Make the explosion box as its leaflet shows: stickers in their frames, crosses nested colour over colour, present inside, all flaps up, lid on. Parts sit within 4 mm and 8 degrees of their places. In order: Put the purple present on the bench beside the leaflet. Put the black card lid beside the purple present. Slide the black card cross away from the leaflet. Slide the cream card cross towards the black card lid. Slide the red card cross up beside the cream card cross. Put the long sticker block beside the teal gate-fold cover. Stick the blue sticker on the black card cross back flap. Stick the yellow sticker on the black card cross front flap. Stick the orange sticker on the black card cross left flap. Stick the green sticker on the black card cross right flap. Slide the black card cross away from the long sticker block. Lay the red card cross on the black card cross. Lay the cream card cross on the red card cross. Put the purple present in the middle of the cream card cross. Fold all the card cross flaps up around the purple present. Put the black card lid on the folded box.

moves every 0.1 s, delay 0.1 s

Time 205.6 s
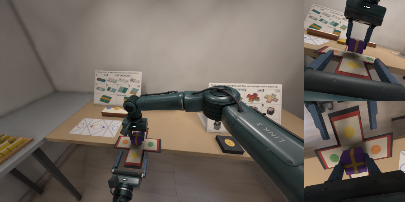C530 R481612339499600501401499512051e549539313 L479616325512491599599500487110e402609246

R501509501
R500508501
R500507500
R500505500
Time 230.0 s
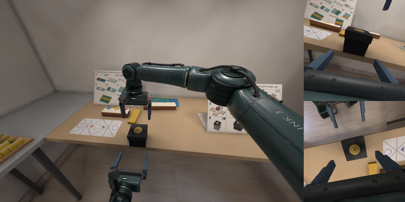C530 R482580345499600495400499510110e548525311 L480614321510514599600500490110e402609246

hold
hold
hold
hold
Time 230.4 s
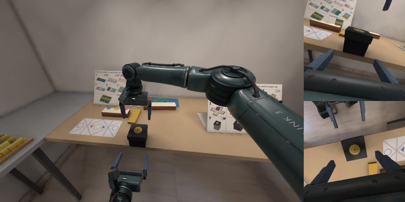C530 R482580345499600495400499510110e548525311 L480614321510514599600500490110e402609246

hold
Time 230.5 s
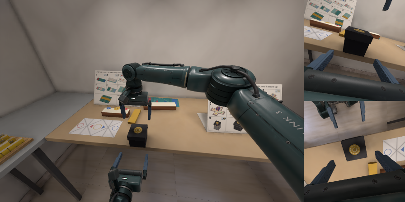C530 R482580345499600495400499510110e548525311 L480614321510514599600500490110e402609246

hold
hold
hold
hold
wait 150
done
